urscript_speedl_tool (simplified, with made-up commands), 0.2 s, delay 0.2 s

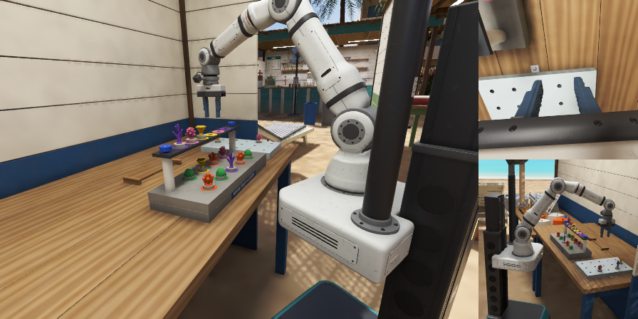R -116 128 1023, 0 100 0, -92 0 40, 43. Base. Camera 314, -1 31 95, 100 2 0

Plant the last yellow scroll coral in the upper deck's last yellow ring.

speedl(in_tool([-0.199, 0.084, 0.100, 0.00, 0.00, 0.00]), a=5)
rq_move(156)
set_base([0.000, 0.000, 0.00])
